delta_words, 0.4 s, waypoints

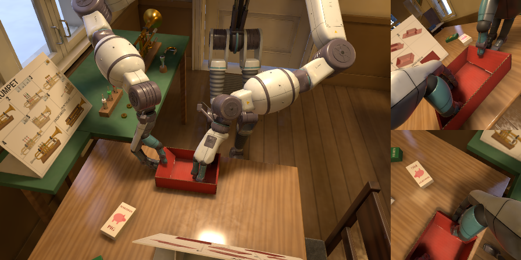R -118 798 669, 59 77 -24, -79 61 -2, 15, tips 22 42 153, 30 77 155, 6 77 154. L 42 829 655, 0 100 0, 44 0 90, 50, tips 22 -23 153, 30 -94 155, 6 -94 154. Camera 1591, 1 69 72, 100 -1 0

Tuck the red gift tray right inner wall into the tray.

R right 6 down 16 near 2 tipnear 2 cw 4 tipleft 16 close 2t499502500i500500500m500500501 L down 14 away 1 tipaway 0 close 1t504498500i500499501m500500500
